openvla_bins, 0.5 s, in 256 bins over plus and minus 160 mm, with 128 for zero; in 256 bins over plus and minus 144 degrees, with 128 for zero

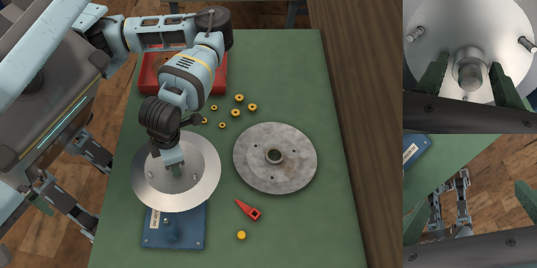R -299 177 533, 6 55 83, -49 74 -45, 110. L -74 77 854, 6 55 83, 32 78 -54, 53. Base. Camera 882, -6 -55 -84

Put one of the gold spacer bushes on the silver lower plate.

128 128 128 128 128 128 255 127 120 115 128 128 128 125 128 128 128
